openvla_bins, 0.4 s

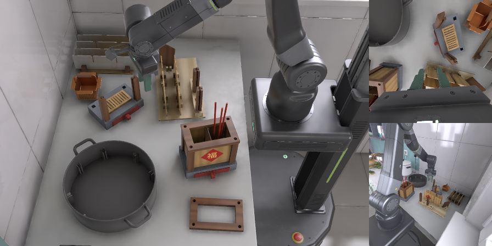R -119 -122 1237, -1 61 79, -45 -71 54, 34. Camera 1893, 1 -61 -79

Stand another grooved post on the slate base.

199 119 135 127 152 159 78
